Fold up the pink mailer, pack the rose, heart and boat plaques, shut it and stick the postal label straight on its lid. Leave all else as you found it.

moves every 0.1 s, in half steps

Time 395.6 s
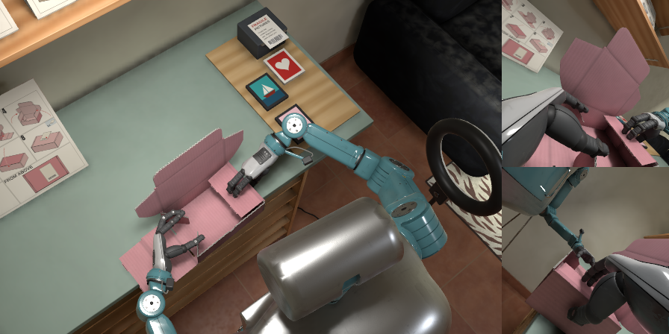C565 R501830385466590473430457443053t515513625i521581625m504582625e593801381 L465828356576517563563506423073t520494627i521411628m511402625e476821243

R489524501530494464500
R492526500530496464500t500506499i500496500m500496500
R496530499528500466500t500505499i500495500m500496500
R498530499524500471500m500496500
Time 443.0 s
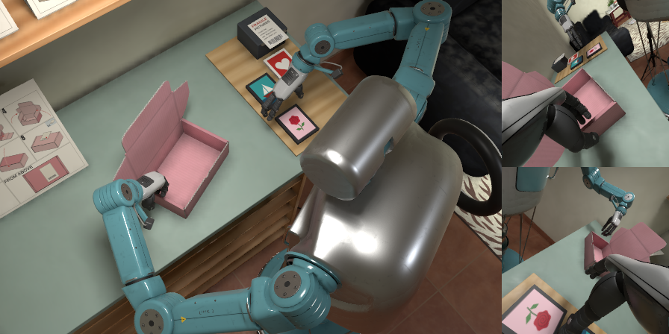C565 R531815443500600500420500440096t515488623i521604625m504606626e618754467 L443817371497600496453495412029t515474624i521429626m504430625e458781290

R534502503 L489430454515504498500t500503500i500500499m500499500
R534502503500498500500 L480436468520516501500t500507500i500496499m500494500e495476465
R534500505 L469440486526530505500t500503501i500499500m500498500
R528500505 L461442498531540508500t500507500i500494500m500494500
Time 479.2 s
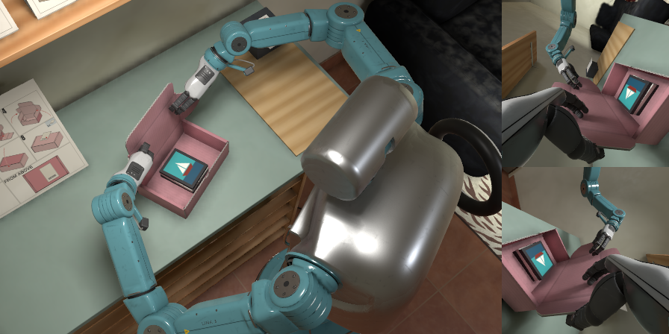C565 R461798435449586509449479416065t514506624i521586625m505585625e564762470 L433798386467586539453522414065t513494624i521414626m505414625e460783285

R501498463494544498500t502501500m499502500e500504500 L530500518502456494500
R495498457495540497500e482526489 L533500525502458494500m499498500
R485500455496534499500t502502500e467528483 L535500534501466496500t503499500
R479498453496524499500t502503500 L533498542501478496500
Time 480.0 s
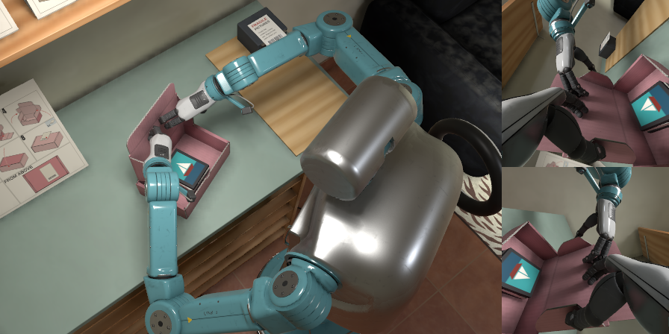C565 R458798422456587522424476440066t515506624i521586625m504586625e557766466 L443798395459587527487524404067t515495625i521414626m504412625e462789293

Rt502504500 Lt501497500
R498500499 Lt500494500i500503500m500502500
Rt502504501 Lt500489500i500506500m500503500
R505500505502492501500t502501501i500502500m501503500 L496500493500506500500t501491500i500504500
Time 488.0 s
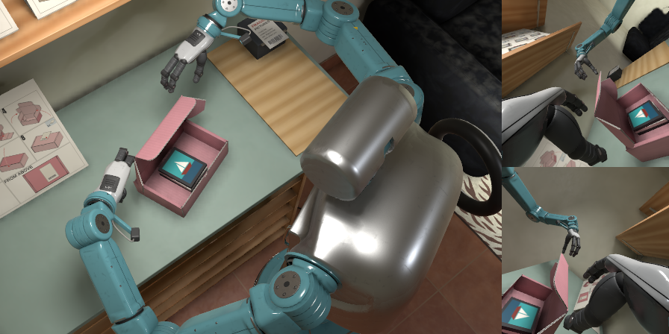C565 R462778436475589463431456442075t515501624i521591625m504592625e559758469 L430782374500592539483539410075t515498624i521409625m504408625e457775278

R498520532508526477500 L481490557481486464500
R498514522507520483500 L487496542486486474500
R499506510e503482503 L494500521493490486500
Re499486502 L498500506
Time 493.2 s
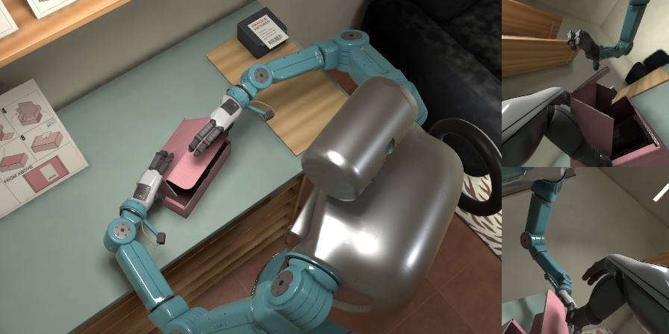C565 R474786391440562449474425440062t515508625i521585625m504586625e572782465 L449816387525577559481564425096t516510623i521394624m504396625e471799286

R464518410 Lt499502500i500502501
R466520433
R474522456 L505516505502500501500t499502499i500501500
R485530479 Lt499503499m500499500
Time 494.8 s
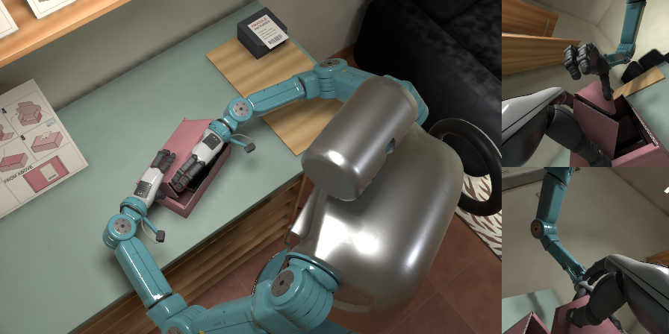C565 R463804380440562449473425440061t517510624i521585625m504586625e560795452 L449817388525579556478561424096t516510624i521396625m504393625e470798287

Rt496493500 L503514503t499505498i501498499
R497504503 L505516503500502500500
R499518504 L509518506492510506500t499506498i501497499
R503532505500498500500t496495500 L514522508484518512500
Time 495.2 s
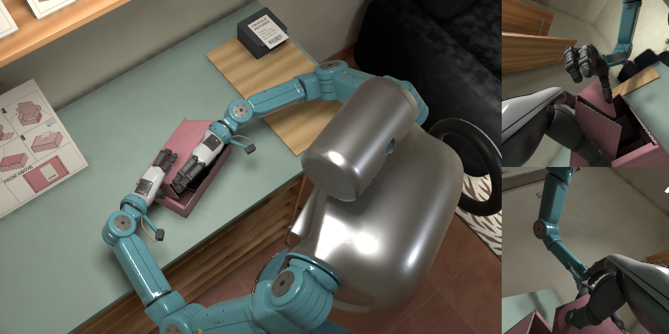C565 R464806380440562449474425440064t516507624i521585625m504586625e561796451 L450817388525582551472557422096t515510624i521395625m504393625e469797288

R503536503 L514522508482520514500t499506498i501496499
R504532501t495496500 L513522505484516512500e483480518
R502530499t495497500 L511522505485514510500
R503528497t495498500 L510522503485512510500t500505498i501501500
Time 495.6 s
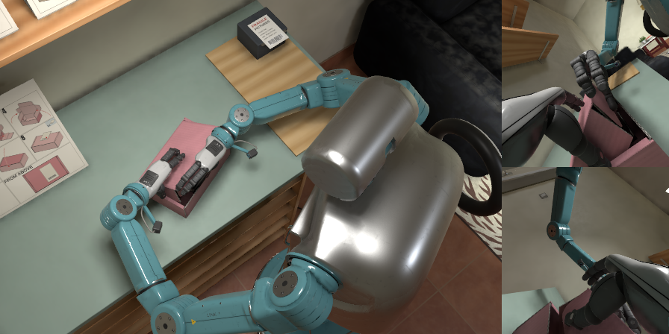C565 R465813379440562448474424440066t515505625i521585625m504586625e563800447 L453819389522590537458543420096t514512623i521392623m504393625e465792292

R504526499t496499499 L510520503487510511500
R504522499t497500499 L508520502487510511500i502502501
R504512499t497500499 L508520502487508509500
R507502498t497501499e504496507 L508520502487508511500
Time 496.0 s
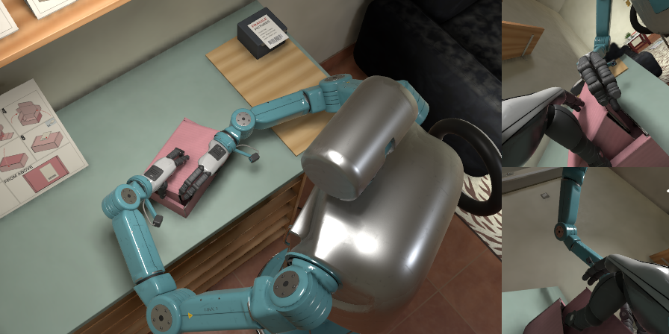C565 R466816379440562448474424440066t515505624i521585625m504586625e565803445 L454820390517594529452533419096t515513623i521392623m504393625e463789295

R522494495t497502500 L510522503482508514500i501503501
R536490497t497503500 L510524503475510518500t501504499
R541486517 L510518501469508523500
R539486539501500498500t502502500m500499500 L506508500466506526500t501499501
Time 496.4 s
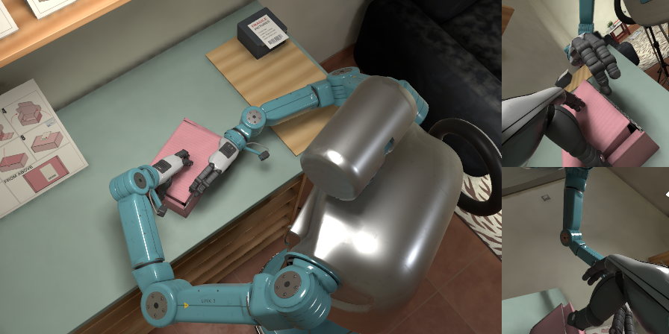C565 R474814381440562449473425440063t512507624i521585625m504586625e571801449 L455823389503600508443509418096t515517621i522395624m503393625e460785300

R534484567506508491500t503504500i500497500 L504510499466504528500t501498501
R531484587513516483500t503502500i500499500m500498500e541424573 L502516501469502525500t500496501m501502500
R522486597518524478500t501504500i500497500e528390584 L502514501479502515500i499499500
R513490599519528474500t501501500i500499500m500498500e515372576
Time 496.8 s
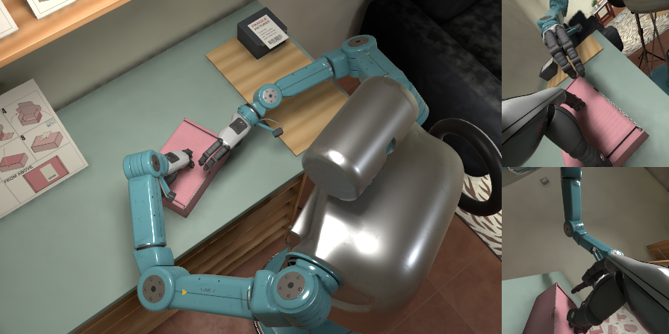C565 R480812400443574465456436437058t515511624i521583625m504584625e579786464 L455823390489599493442488420096t516512623i521394624m503392623e458780307

R507490591517528474500e510380556 L497520495m501503502
R508488581516524477500e514412533 Lm501504503
R508490579516524477500t500501500i500499500e523452516 Lm501504503
R507492591517528474500m500499500e527472509 Lm501505503
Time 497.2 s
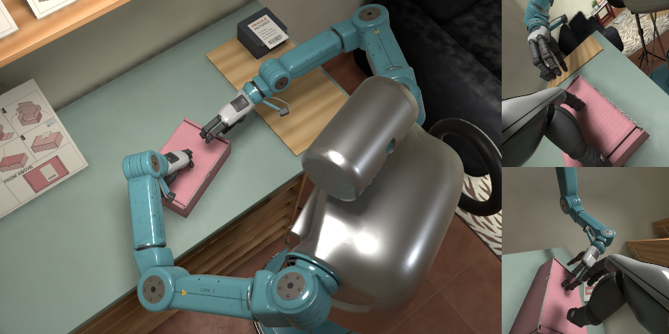C565 R482810419452587485434454441056t515511624i521582625m504583625e583767472 L455823390490599494442489419096t515512623i521394624m504392624e458780307

R505490599520530472500 Lm501505503
R504490586519526476500t500505500i500497500m500498500
R502494563513520483500t500501500i500499500m500499500 Lm501505503
R500498533507510489500
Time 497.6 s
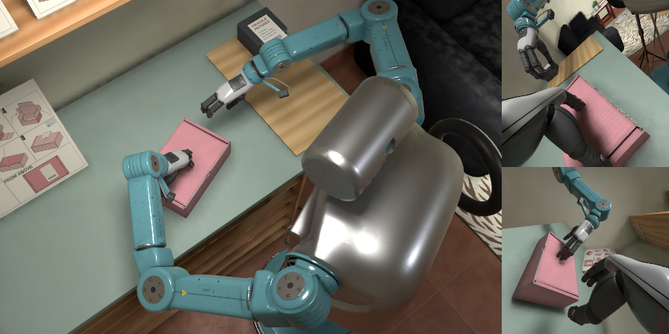C565 R484808436465594503419471449052t515514624i521580625m504581625e586762473 L455823390490599494442489419096t515512623i521394624m504393625e458780307

Ri500501500
Lm501505503
hold
L498522493m501506502
Lm501506502
hold
R498502501
hold
hold
Lm501507502
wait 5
Lm501507502
hold
hold
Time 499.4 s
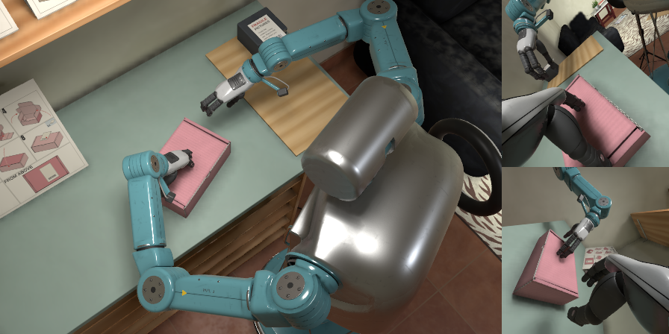C565 R484808436466594503418472449053t515513624i521581625m504581625e586762473 L455823390490599494442490419096t515512623i521394624m504393625e458780306

hold
Lm501508502
hold
hold
hold
hold
hold
hold
hold
hold
hold
Lm501508503
hold
hold
Lm501509502
hold
hold
hold
hold
hold
Lm502509503
hold
hold
hold
hold
hold
hold
Lm501509502
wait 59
Lm501508503
hold
hold
hold
hold
Lm501509502
hold
hold
hold
hold
hold
hold
hold
hold
hold
hold
hold
hold
hold
hold
hold
hold
hold
hold
Lm502508501
hold
Ri500499500m500499500
R507496514502500501500 L498508493
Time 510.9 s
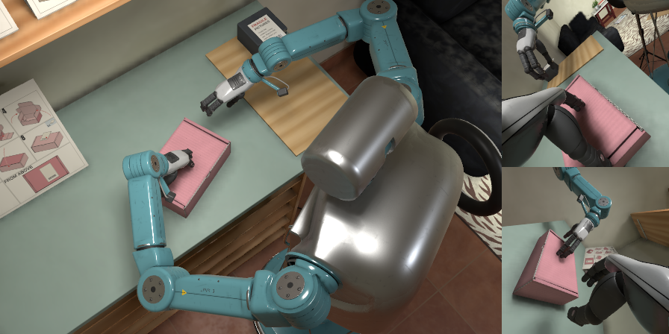C565 R484808436466594503418472449053t515513624i521581625m504581625e586762473 L455823390490599494442489419096t515512623i521394624m504393624e458780307

R520488532504498499500t500501500 L498492491t500498501i500502501m501510503
R538490553516482494500t500503500i500498500m500499500 L490474489492494498500m501511503
R554500570532462488500t500501500i500499500 L480458491496484493500t500495502i500501501m500506501
R561506576541450484500t500502500i500499500 L465460485500472484500i500503500m499499498
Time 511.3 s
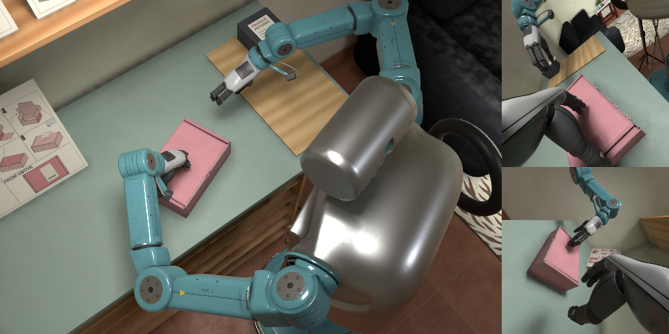C565 R492807448469594511425483435050t515514624i521579625m504580625e592757474 L453818388493599490446488417095t516510624i521396625m505404627e457778306

R565508575546444481500t500508499i500495499m500497499 L452472477502460476500t500492502i500502501m499497499
R567508575549442480500t500503500i500497500m500496500 L446480471501454471500t499499500i500500501m499498499
R567506575551444478500t500506500i500496500m500497500 L444482471501452471500t499497499i500506500m499503499
R568506578551444478500t500498500i500500501m500500501 L451484475502458476500t500498499i500505500
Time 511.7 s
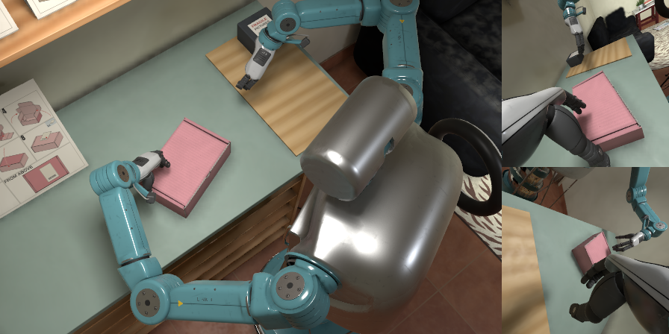C565 R506808465472590533459520411042t515519624i521576625m504577625e597754474 L443813382516599493474497403089t515505625i521400626m504402625e456777300

R568506578551442478500t500501500i500499500m500499500 L462488480503468482500t500496500i500503500m500503500
R570510580551444480500t500506499i500495499m500497499 L478494488501480488500t500498500
R570514580551444480500t500502501i500497500m500496500 L491498496t500493501i500504500m500503500
R570518578549444478500t500502500i500498500m500498500 Lt500499500i500502500m500501500
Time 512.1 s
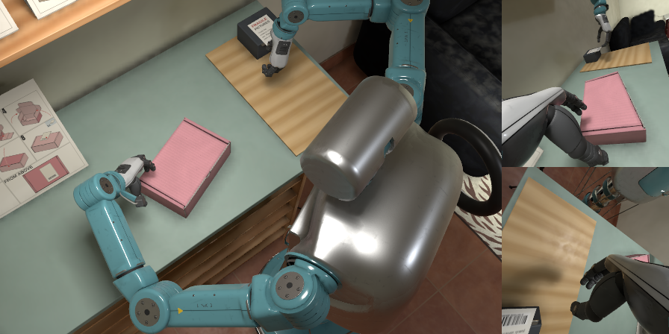C565 R521810482466579551502555417035t515523624i521572625m504574625e603752473 L438811379526596497490500400081t515501625i521404626m504406625e456777297

R570524578549444478500t500498500i500501500 Lt500497500m500501500
R561524568544452483500t500501500i500499500 Lt500502499i500500499m500499500
R548518554535462486500t500505500i500497500m500498500 Lt500501500i500501500
R529510532523478492500t500510498i500493499m500497499
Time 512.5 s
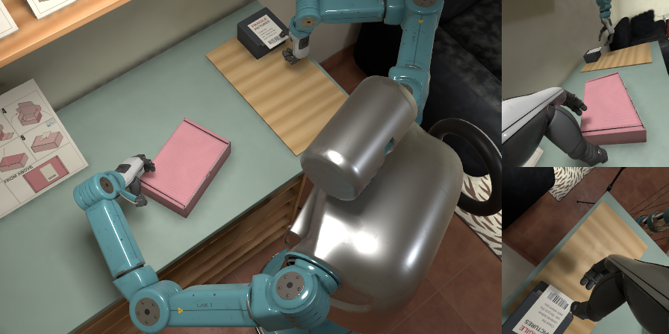C565 R533813497455566560536575444034t515523624i521571625m504573625e611751470 L438811379526597497490500400079t515500624i521406625m504406625e456777297

R511504513509492496500t500499500i500501500m500498500
Ri500503500
hold
hold
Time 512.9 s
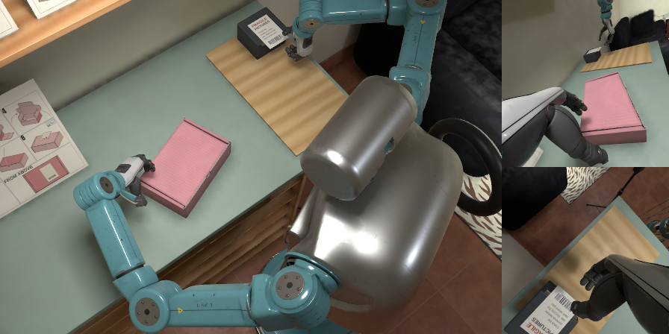C565 R534814499453564561539576449034t515523624i521572625m504571625e612751470 L438811380526597497490500400079t515500625i521406626m504406625e456777297

hold
hold
R502500499
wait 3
R491516512
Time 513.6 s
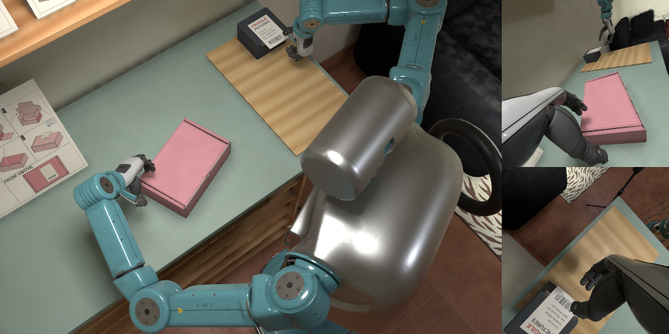C565 R535814499453564561539576449034t515523624i521572625m504571625e612750470 L438811380526597497490500400079t515500625i521406626m504406625e456777297

R482532522i500499500
R475542533
R471540540500502500500t500501500m500499500e458512512
R470526542t500503500
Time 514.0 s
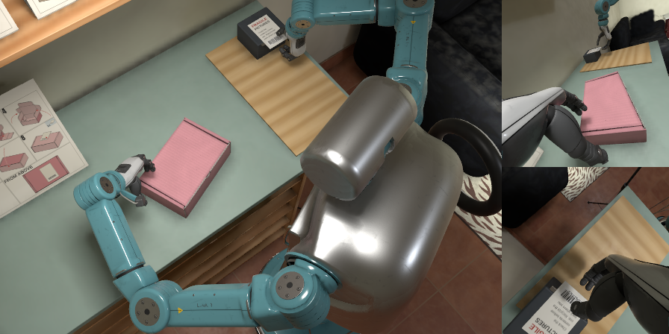C565 R531821504454565560539576448034t515522624i521571625m504571625e605753472 L438811380526597497490500400079t515500625i521406626m504406625e456777297

R472508536t500501500i500499500m500498500
R484496521t500504500i500496500m500496500
R494488507i500494500m500495500
R501488498t500504500i500496500m500495500
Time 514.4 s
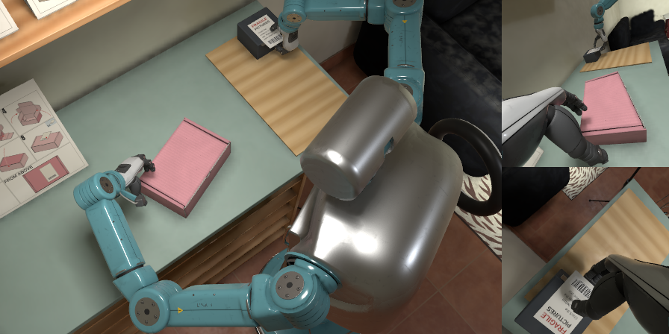C565 R526822510454565561539576448028t515526624i521569625m504568625e600754473 L438811380526597497490500400079t515500625i521406626m504406625e456777297

R502494494t500505500i500495500m500495500
R502498494t500509500m500495500
R500500494t500503500i500496500m500495500
Rt500503500i500496500m500495500
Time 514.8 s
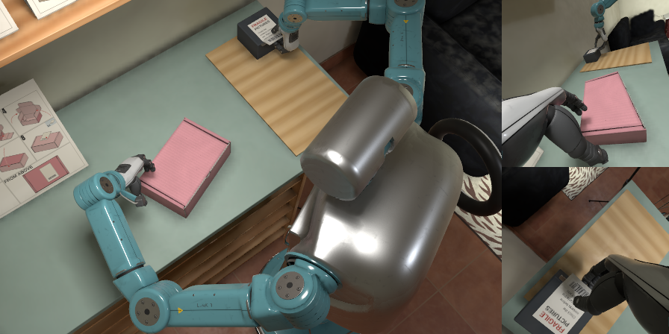C565 R526821509454565561539576448013t516533624i521562625m504561625e601754473 L438811380526597497490500400079t515500625i521406626m504406625e456777297

Rt499503500i500496500
Ri500496500m500495500
Rt500504500i500496500m500495500
Rt500504500i500496500m500495500
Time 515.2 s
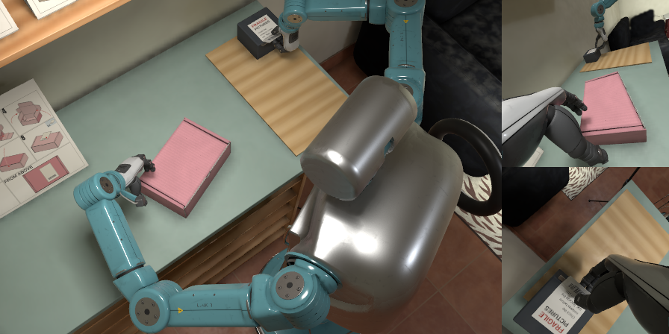C565 R526821509454565561539576448005t515536624i521558625m504555625e601754473 L438811380526597497490500400079t515500625i521406626m504406625e456777297

Rt500504500i500495500m500495500
Rt500504500i500495500
Rt500499500m500499500
Rt501507497i500497498m500498498
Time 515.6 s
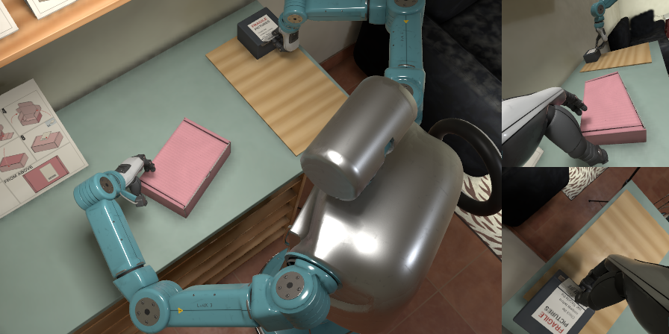C565 R526821509454565561539576448000t515538625i521552625m504552626e601754473 L438811379526597497490500400079t515500625i521406626m504406625e456777297

Rt502514494i500493496m500495497
Rt502519492i499491495m500493496
hold
Rt502516494
